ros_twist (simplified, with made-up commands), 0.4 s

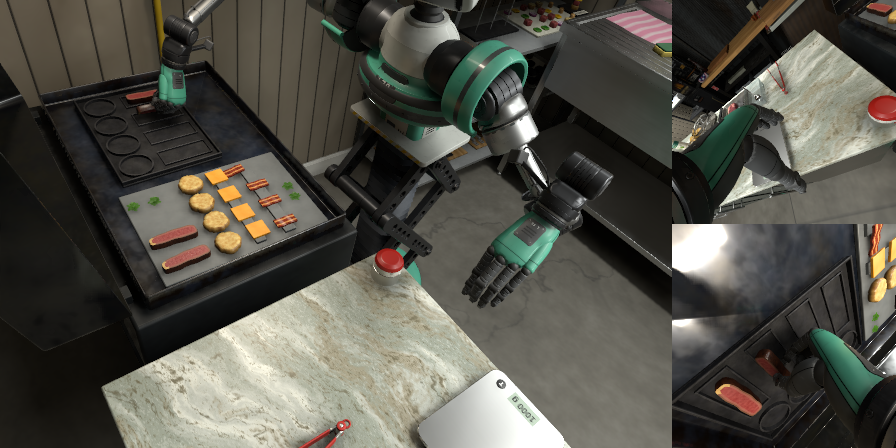R 484 -434 39, 38 -59 -72, 7 79 -61, 4, tips 15 33 124, 16 59 126, 6 44 67, -10 41 59, -21 41 53. L 322 495 194, 0 0 -100, -100 0 0, 96, tips 15 12 123, 21 -106 124, 4 -106 125, -13 -107 122, -28 -104 102. Base. Camera 943 668 848, -52 -46 -72, -76 64 14

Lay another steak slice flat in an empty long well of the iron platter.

right_twist: {linear: {x: 0.001, y: -0.001, z: -0.008}, angular: {x: 0.00, y: 0.00, z: 0.00}}
right_gripper: {position: 0.000}
right_thumb: {thumb_x: 0.000, thumb_y: 0.000, thumb_z: 0.000}
right_index: {index_x: 0.000, index_y: 0.000, index_z: 0.000}
right_middle: {middle_x: 0.000, middle_y: 0.000, middle_z: 0.000}
right_ring: {ring_x: 0.000, ring_y: 0.000, ring_z: 0.000}
right_little: {little_x: 0.000, little_y: 0.000, little_z: 0.000}
left_twist: {linear: {x: 0.000, y: 0.000, z: 0.000}, angular: {x: 0.00, y: 0.00, z: 0.00}}
left_gripper: {position: 0.096}
left_thumb: {thumb_x: 0.000, thumb_y: 0.000, thumb_z: 0.000}
left_index: {index_x: 0.000, index_y: 0.000, index_z: 0.000}
left_middle: {middle_x: 0.000, middle_y: 0.000, middle_z: 0.000}
left_ring: {ring_x: 0.000, ring_y: 0.000, ring_z: 0.000}
left_little: {little_x: 0.000, little_y: 0.000, little_z: 0.000}
cmd_vel: {linear: {x: 0.000, y: 0.000}, angular: {z: 0.000}}
